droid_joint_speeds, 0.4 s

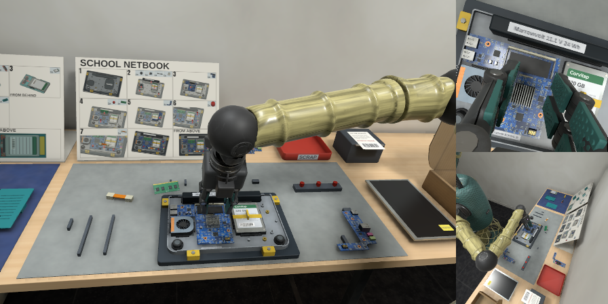R joints 98 34 82 124 -106 -87 105, 636 -20 80, 33 -5 -94, -24 -97 -3, 40. Torso joints 543. Camera 135 186 540, 78 -35 -52, -36 -93 8

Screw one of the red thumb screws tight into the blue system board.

[-0.06, 0.54, 0.08, 0.06, 0.02, 0.27, -0.28, 0.73, 0.001]
